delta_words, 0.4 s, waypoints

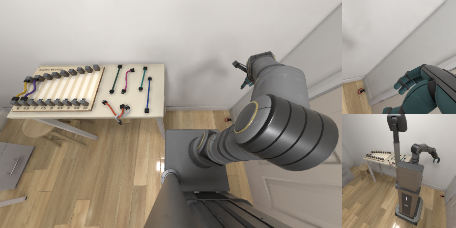R 378 464 367, 0 100 0, 87 0 49, 36, tips 13 15 104, 18 64 106, 4 63 105. Base. Head 0 66. Camera 1415, 0 91 41, 100 0 0

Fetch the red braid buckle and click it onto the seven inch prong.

R left 1 tipaway 0 open 1t501500500i500500500m500500500 B499479500
